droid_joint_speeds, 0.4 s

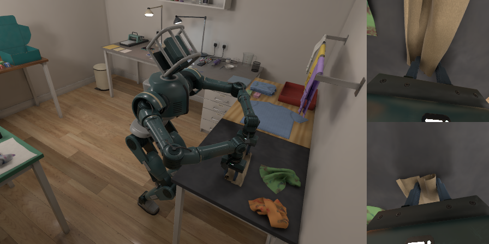R joints 79 35 -82 87 -99 89 142, 516 -163 773, 2 2 -100, -100 1 -2, 38. L joints 89 19 -97 80 90 -81 -30, 515 61 773, 2 -2 -100, -100 1 -2, 37. Torso joints 251. Base. Camera 635 -940 1592, -38 73 -57, 86 50 6

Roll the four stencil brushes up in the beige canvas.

[-0.01, 0.00, 0.00, 0.00, 0.00, -0.01, 0.00, 0.69, 0.00, -0.01, 0.01, -0.02, 0.02, -0.01, -0.01, 0.69, 0.000, 0.000, 0.000, 0.000]
